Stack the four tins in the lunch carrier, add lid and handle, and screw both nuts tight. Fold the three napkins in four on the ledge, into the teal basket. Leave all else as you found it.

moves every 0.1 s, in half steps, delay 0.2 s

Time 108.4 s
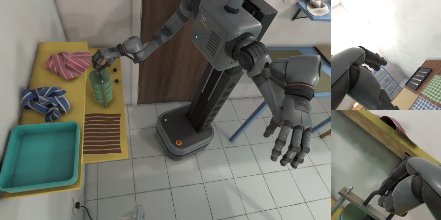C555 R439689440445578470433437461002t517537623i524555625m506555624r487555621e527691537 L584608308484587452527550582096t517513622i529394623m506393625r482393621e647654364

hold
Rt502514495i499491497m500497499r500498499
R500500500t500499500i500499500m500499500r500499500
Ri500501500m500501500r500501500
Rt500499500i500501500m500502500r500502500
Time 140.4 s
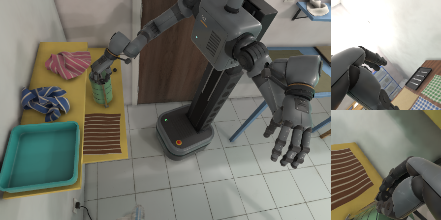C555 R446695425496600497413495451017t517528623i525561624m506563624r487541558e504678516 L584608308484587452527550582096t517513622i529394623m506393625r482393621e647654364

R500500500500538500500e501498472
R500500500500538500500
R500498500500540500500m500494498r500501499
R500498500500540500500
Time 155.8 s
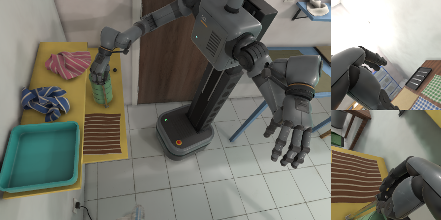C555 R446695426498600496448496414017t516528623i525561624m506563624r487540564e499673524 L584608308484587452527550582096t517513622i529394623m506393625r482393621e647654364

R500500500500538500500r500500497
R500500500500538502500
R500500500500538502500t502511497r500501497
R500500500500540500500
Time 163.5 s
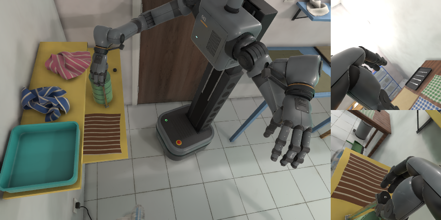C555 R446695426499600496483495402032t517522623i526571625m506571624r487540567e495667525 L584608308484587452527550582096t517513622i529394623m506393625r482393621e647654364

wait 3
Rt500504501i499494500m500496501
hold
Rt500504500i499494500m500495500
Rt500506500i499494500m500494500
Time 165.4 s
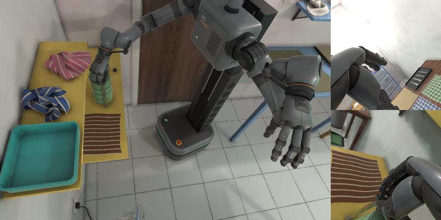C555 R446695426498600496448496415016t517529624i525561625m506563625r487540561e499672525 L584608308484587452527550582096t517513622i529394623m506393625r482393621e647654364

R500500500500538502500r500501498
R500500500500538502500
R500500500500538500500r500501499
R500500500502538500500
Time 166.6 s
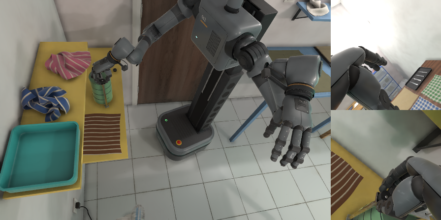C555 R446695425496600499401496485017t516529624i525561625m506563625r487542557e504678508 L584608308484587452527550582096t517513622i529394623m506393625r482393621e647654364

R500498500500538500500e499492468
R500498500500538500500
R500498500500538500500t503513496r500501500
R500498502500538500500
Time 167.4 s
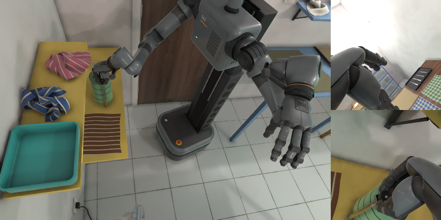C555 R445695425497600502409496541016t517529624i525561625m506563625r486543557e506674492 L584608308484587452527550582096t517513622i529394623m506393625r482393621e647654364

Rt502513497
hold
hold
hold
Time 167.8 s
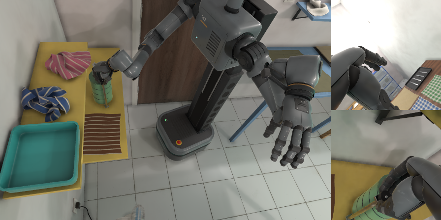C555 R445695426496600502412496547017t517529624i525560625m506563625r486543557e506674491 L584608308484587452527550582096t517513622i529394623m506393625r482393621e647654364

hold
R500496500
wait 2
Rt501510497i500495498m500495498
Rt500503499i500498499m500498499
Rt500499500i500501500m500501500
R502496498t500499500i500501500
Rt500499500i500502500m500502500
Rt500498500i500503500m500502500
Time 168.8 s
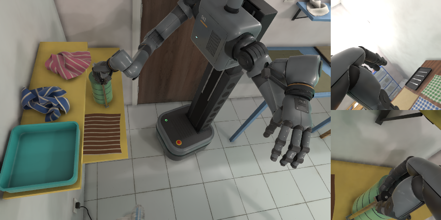C555 R445695425496600502412495547020t517527624i525562625m506564625r486543557e506674491 L584608308484587452527550582096t517513622i529394623m506393625r482393621e647654364

Rt500495500i501507500m500505500r500499501
Ri501509500m500507500r500499505
Ri501506500m500505500r500497507
Rt500499500r500498507
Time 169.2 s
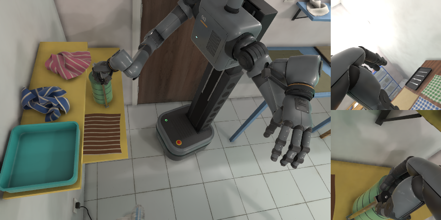C555 R445695425496600502412495547030t517523624i525569625m506570625r487542558e506674491 L584608308484587452527550582096t517513622i529394623m506393625r482393621e647654364

Rr500499505
Rm500499500
hold
Rr500500501
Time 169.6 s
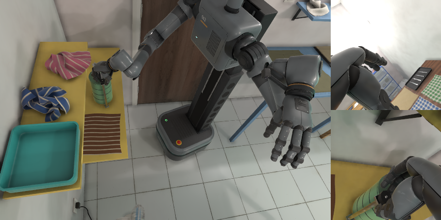C555 R445695425496600502412495547033t516522624i526571625m506571625r487540566e506674491 L584608308484587452527550582096t517513622i529394623m506393625r482393621e647654364

R500500502500498500500
R500500502500484500500
R500500500500468498500
R502500500500462498500
R500500502500462500500
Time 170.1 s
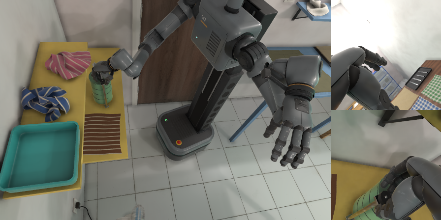C555 R445695425496600502407496536033t516522624i526571625m506571625r487540567e506675494 L584608308484587453527550582096t517513622i529394623m506393625r482393621e647654364

R500502502500462500500e492506543
R500500500500460500500
R502500500500460500500
R502500500498462500500
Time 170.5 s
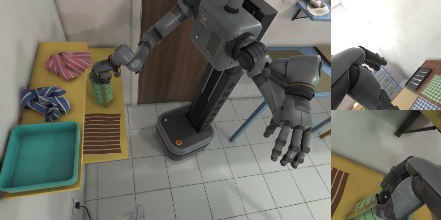C555 R445695425496600501401496512033t516522624i526571625m506571625r487540567e505676500 L584608308484587452527550582096t517513622i529394623m506393625r482393621e647654364

R500500500498462500500
R500500502500462500500
R500498502500462500500
R502500502500462500500
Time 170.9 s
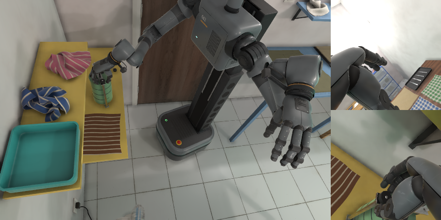C555 R446695425496600499402496479033t516522624i526571625m506571625r487540567e504677510 L584608308484587452527550582096t517513622i529394623m506393625r482393621e647654364

R500500502500462500500
R500500500498462500500
R500500500498462500500
R500500502500462500500
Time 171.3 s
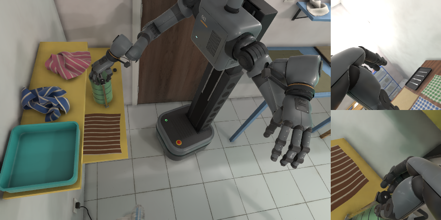C555 R446695425496600498412495452033t516522624i526571625m506571625r487540567e503677517 L584608308484587452527550582096t517513622i529394623m506393625r482393621e647654364

R502498502500462498500e487484527
R500498502500462498500
R500500502498462500500
R500500502498462500500
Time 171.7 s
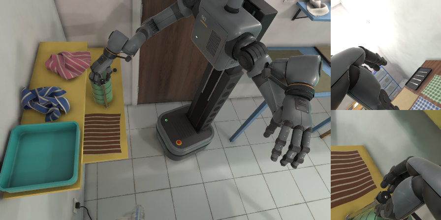C555 R446695425497600497430496429033t516522624i526571625m506571625r487540567e500674522 L584608308484587452527550582096t517513622i529394623m506393625r482393621e647654364

R500500502500460500500
R500500500500462500500
R500500500500462500500
R500498502500462500500
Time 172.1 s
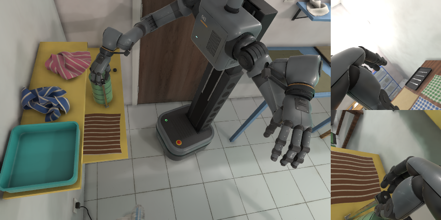C555 R446695426498600496453496412033t516522624i526571625m506571625r487540567e498671525 L584608308484587452527550582096t517513622i529394623m506393625r482393621e647654364

R500498502500462498500
R500500502500464498500
R498498500500478500500
R500500500500492500500
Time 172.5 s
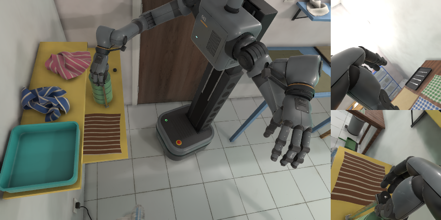C555 R446695426499600496479496402033t516522624i526571625m506571625r487540567e495667525 L584608308484587452527550582096t517513622i529394623m506393625r482393621e647654364

hold
hold
hold
hold
hold
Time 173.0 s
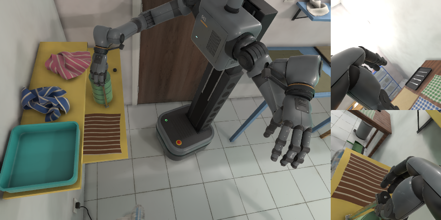C555 R446695426500600496483496402033t516522624i526571625m506571625r487540567e495667525 L584608308484587452527550582096t517513622i529394623m506393625r482393621e647654364

R500502502
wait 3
R498500500t500506500i499494500m500494500
hold
Rt500506500i499494500m500494500
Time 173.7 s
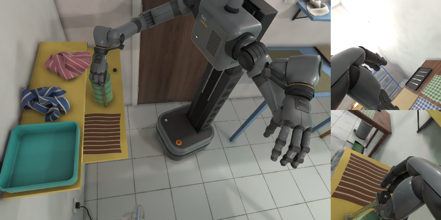C555 R446695426500600496483496402032t516522624i526571625m506571625r487540567e495667525 L584608308484587452527550582096t517513622i529394623m506393625r482393621e647654364

Rt500500499i499494500m500494500
Ri499494500m500494500
Ri499493499m500494499
Rt500509499i500497499m500498498r500500499
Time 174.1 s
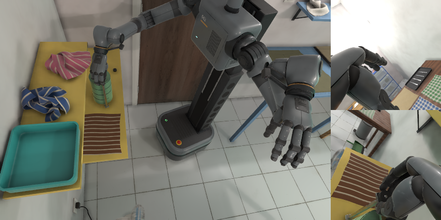C555 R446695426500600496483496402021t517525623i525563625m506562625r487540567e495667525 L584608308484587452527550582096t517513622i529394623m506393625r482393621e647654364

R500500502500502500500t501516497i500496498m500496497r500500497
R500500502498516500500t502522494i499493497m500494496
R500500500498530502500i499492497m500492497r500500497
R500500498500538500500t501519495i499490497m500491497r500500497
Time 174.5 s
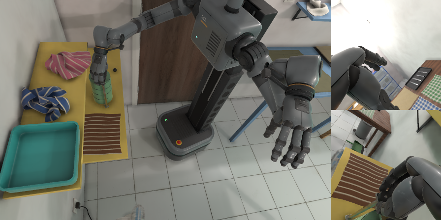C555 R446695426500600495478495403018t517527623i525562625m506562624r487540564e496668525 L584608308484587452527550582096t517513622i529394623m506393625r482393621e647654364

R500500498500540500500t501512497i499493498m500493498r500500497
R500500498500538500500r500500497
R500500500500538500500t502513497r500500497
R500500500500538500500
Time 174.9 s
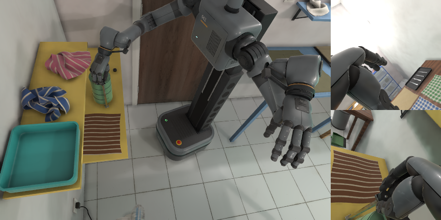C555 R446695426498600496451495413018t516527623i525561625m506562625r487540561e498671525 L584608308484587452527550582096t517513622i529394623m506393625r482393621e647654364

R500500500500538500500r500501498
R500500498500538500500r500501498
R500500498500540500500
R500500500502538500500t502515496m500493497r500501499
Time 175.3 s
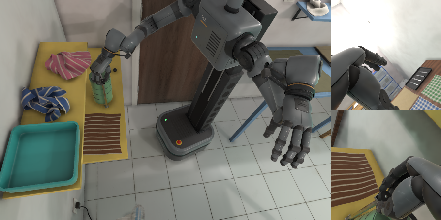C555 R446695426497600496429495430018t516527623i525561625m506562625r487541558e501674523 L584608308484587452527550582096t517513622i529394623m506393625r482393621e647654364

R500500500502538500500t502516496i499493498m500492497
R500500498500538502500t502513497i500494498m500493497r500501499
R500500498500538502500
R500500500500540500500t502514496
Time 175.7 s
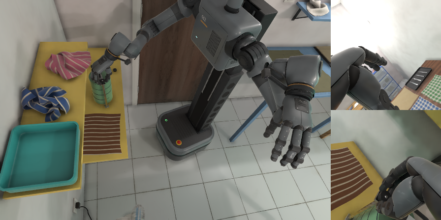C555 R446695425496600497412495453017t516527623i525561625m506562625r487542557e502677517 L584608308484587452527550582096t517513622i529394623m506393625r482393621e647654364

R500500500500540500500t503516496i499493498m500492497
R500500500500538500500t503515496i500494498m500493497
R500498500500538500500t502513497
R498500500500538500500t503514496m500492496
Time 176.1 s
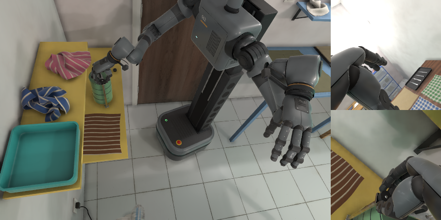C555 R446695425496600498402495481017t516528623i525561625m506562625r486542556e504678510 L584608308484587452527550582096t517513622i529394623m506393625r482393621e647654364

R498500500502538500500t503516496i499493498m500490496
R500500502502538500500t504517495m500488495
R500498500500540500500t503518495i499493498e500490464
R500498500500540500500
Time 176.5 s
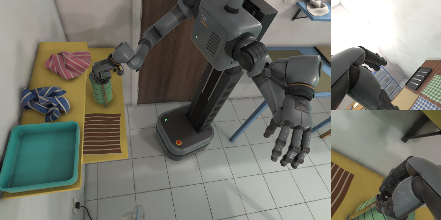C555 R445695425495600500401495509016t517529623i525560624m506562625r486542556e505677502 L584608308484587452527550582096t517513622i529394623m506393625r482393621e647654364

R500500500500538500500t501512497i500495498m500492497
R500498500500538500500
R500498500500536500500
R500498500500522500500
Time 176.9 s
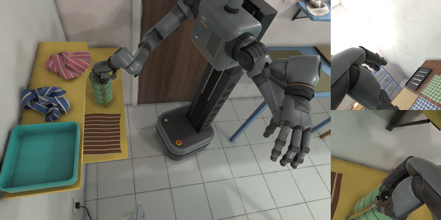C555 R445695425496600501408496538016t517529623i525560624m506562625r486542556e506675494 L584608308484587452527550582096t517513622i529394623m506393625r482393621e647654364

R502500500500508500500m500491496
hold
hold
Rt501506499i500498500m500496499
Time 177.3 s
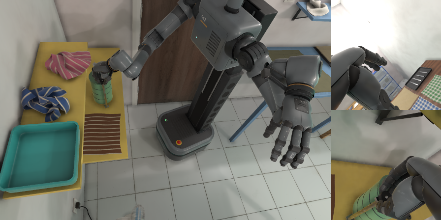C555 R445695425496600502412496547016t517529623i525560624m506562625r486542556e506674491 L584608308484587452527550582096t517513622i529394623m506393625r482393621e647654364

R502498500t499500500i500499500m500500501
Rt500499500i500501500m500501500
Rt500498500i500501500m500501500
Ri500502499m500502499
Rt500497500i500503500m500503500
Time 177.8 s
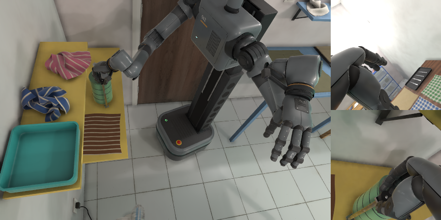C555 R445695425496600502412496547021t517526624i525563625m506565625r486542556e506674491 L584608308484587452527550582096t517513622i529394623m506393625r482393621e647654364

Rt500495500i501509500m500508499r500499504
Rt500497500i501507500m500506499r500498506
Rt500498500r500497507
Rr500499506
Rr500500504
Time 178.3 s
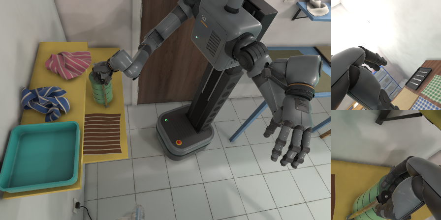C555 R445695425496600502412496547032t516523624i526570624m506571624r487540562e506674491 L584608308484587452527550582096t517513622i529394623m506393625r482393621e647654364

Rr500501503
R500500500500492500500
R500500500500476500500r500500501
R500500502500464500500
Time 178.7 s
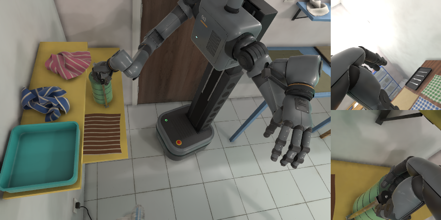C555 R445695425496600502411496545032t516522624i526571624m506572624r487540566e506674492 L584608308484587452527550582096t517513622i529394623m506393625r482393621e647654364

R500500502500460500500
R502500502500460500500
R502502500500462500500e492506541
R500500500500462500500
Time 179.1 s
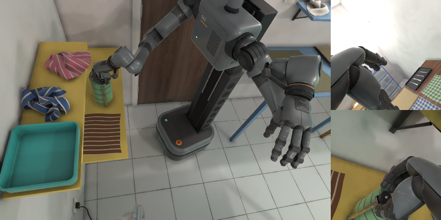C555 R445695425496600501402495518032t516522624i526571624m506572624r487540567e505677499 L584608308484587452527550582096t517513622i529394623m506393625r482393621e647654364

R500500500500462500500
R500500502500462500500
R502500502500462500500
R502498500498462500500
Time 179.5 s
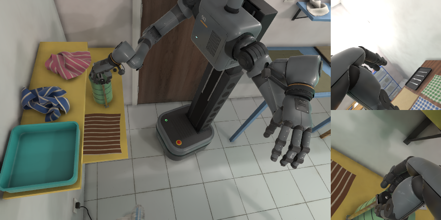C555 R446695425495600500400495493032t516522624i526571624m506572624r487540567e504677506 L584608308484587453527550582096t517513622i529394623m506393625r482393621e647654364

R500500500498462498500
R500500502500462498500
R500500502500460500500
R500500502500460500500
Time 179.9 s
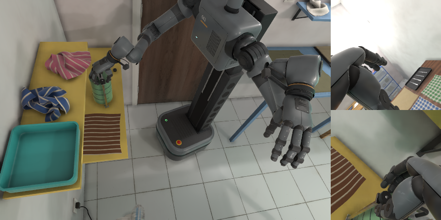C555 R446695425496600498408496462032t516522624i526571624m506572624r487540567e503677515 L584608308484587452527550582096t517513622i529394623m506393625r482393621e647654364

R500500502498462500500e491488531
R500500500498462500500
R502500502500462500500
R500500502500462500500
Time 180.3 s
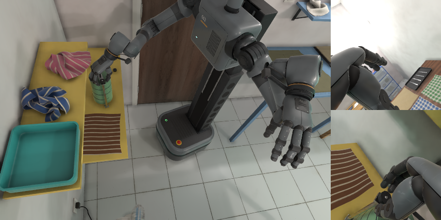C555 R446695425496600497423495437032t516522624i526571624m506572624r487540567e501675521 L584608308484587452527550582096t517513622i529394623m506393625r482393621e647654364

R500500502500462500500
R500498502500462500500
R500498502500462498500
R500500500498462498500
